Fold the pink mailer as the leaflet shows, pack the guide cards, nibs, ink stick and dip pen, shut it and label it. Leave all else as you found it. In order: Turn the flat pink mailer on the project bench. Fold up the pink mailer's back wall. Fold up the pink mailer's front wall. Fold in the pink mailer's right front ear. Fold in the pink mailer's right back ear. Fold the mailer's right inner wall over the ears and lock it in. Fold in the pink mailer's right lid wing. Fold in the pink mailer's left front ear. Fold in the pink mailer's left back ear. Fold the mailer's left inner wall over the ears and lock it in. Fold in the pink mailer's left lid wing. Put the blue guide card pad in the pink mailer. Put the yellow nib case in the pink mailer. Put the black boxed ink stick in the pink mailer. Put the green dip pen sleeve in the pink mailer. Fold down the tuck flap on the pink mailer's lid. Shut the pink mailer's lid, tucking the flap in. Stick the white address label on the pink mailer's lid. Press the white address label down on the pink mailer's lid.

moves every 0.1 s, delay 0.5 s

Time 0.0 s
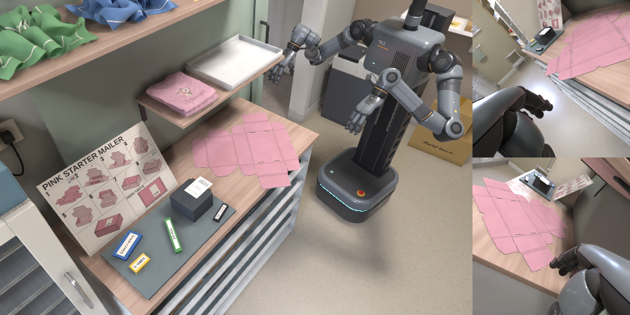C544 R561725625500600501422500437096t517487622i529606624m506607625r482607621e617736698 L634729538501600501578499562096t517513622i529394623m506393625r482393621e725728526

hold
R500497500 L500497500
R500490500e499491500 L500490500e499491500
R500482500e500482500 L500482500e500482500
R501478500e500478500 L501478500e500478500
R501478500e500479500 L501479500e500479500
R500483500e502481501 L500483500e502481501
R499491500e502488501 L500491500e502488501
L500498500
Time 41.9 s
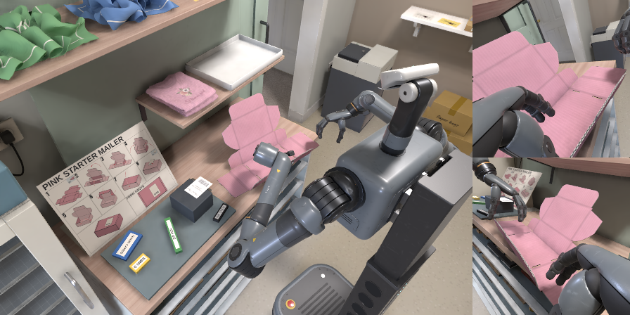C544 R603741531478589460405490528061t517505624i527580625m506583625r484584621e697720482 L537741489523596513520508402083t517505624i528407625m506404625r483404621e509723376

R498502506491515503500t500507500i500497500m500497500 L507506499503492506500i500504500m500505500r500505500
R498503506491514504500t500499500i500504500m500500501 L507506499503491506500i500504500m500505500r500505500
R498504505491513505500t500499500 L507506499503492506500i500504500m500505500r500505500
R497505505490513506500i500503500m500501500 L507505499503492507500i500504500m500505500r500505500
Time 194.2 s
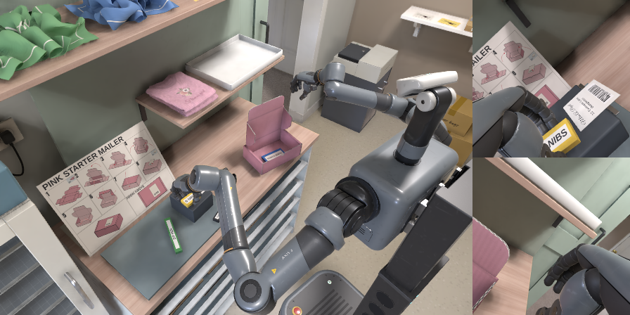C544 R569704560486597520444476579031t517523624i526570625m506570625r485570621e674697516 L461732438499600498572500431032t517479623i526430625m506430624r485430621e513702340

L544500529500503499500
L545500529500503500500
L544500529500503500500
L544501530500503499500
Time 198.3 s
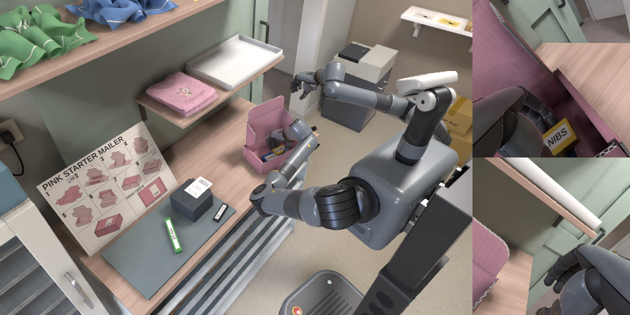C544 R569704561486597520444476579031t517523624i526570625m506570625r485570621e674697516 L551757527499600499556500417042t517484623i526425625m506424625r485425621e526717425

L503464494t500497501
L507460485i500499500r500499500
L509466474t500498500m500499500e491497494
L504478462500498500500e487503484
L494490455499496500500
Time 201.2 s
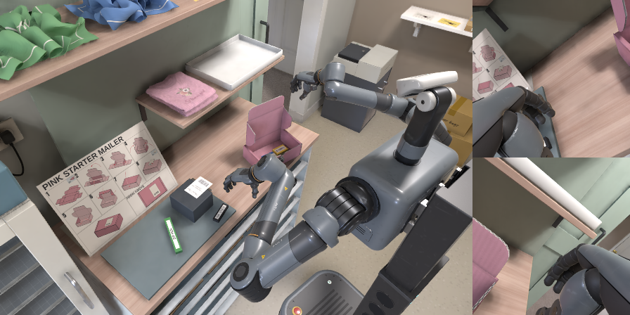C544 R569704560486597520444476579031t517523624i526570625m506570625r485570621e674697516 L507742452500600499585499447077t517501623i528407625m506406625r483406621e512712352

hold
hold
hold
L501499500
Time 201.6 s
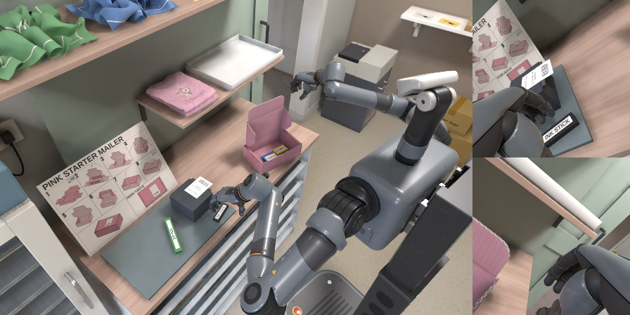C544 R569704560486597520444476579031t517523624i526570625m506570625r485570621e674697516 L496748438500600499590499456077t517501623i528407625m506406625r483406621e518705337

L501499500
hold
hold
hold
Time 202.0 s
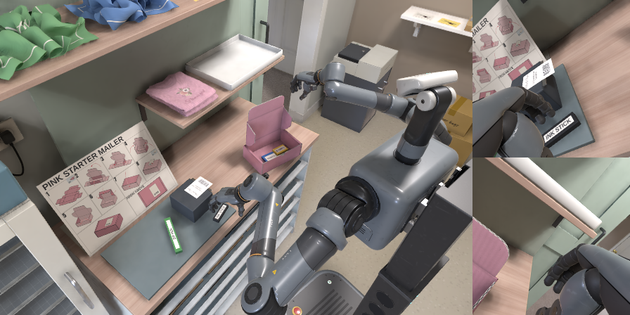C544 R569704561486597520444476579031t517523624i526570625m506570625r485570621e674697516 L495748438499600498590500457077t517501623i528407625m506406625r483406621e518706337

L495506502500501500500t500496500m500502499r500502500
L490512504t500494500i500502499m500505499r500504500
L491514504500501500500m500505500
L494514502t500495500i500503499m500505500r500504500
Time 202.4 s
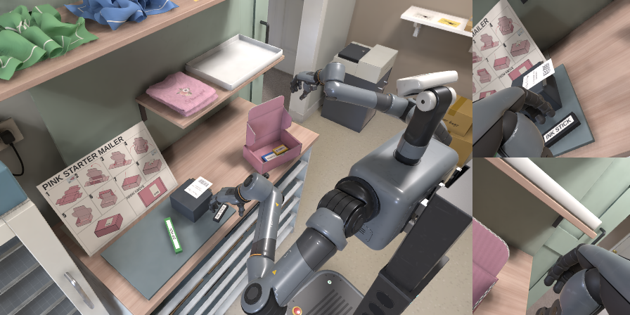C544 R569704561486597520444476579031t517523624i526570625m506570625r485570621e674697516 L496748438499600498590500457077t517501623i528407625m506406625r483406621e518706337

L498514500t500499500i500501500m500500501r500504500
L500512500t500493500i500505500m500502500
L503507499t500499500i500504500e500499499
L505501498t500495500i500504500e499497497
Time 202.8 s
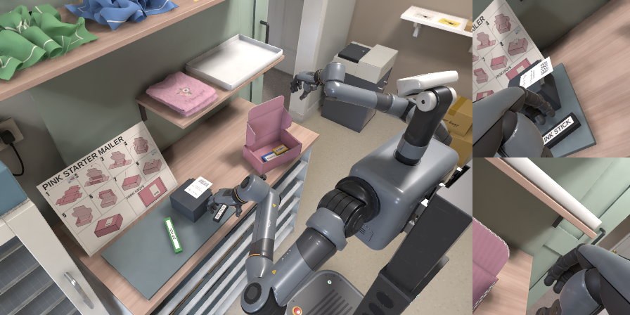C544 R569704560486597520444476579031t517523624i526570625m506570625r485570621e674697516 L493752439499600498590500456071t517497623i528408625m506410624r483409621e518706338

Lt500502500i500501500
L501499499
hold
Lt500501500
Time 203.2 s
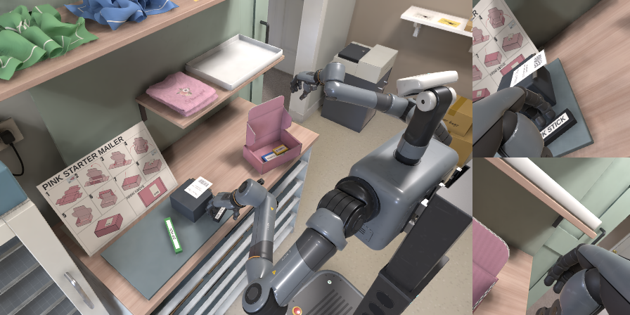C544 R569704560486597520444476579031t517523624i526570625m506570625r485570621e674697516 L492757440499600498589500455063t517492623i527412624m506412625r484413621e519708338

Lt500497500i500504500m500503500r500502500
Lt500491500i499509500m500508500r501508500
Lt500488500i499513500m500512500r501512500
Lt500489500i499512500m500512500r501512500
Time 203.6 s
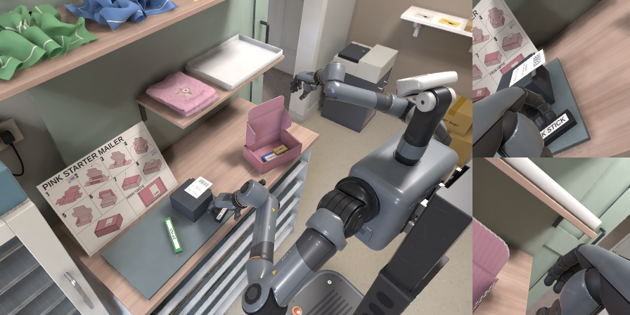C544 R569704560486597520444476579031t517523624i526570625m506570625r485570621e674697516 L493757439499600498589500455062t517493624i527414624m506413624r484413621e519707337

Lt500490500i499511500m500512500r501512500
Lt500491500i499511500m500512500r501513500
Lt500491500i500504500m500505500r501506500
Lt500495500i500505500m500505500r500505499
Lt500501500i500501500m500501500r500504499
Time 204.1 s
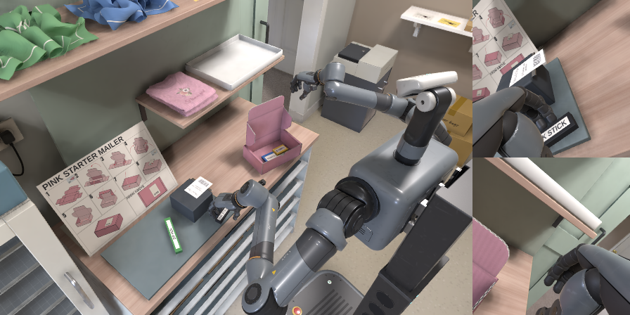C544 R569704561486597520444476579031t517523624i526570625m506570625r485570621e674697516 L493757439499600498589500455047t517485624i526422624m506421624r485421621e519707337

Lt500497499i500504499m500502499r500505500
Lt501491497i500505498m500503498
Lt501487497i499507498m500503499r500501500
Lt501488497r500502499
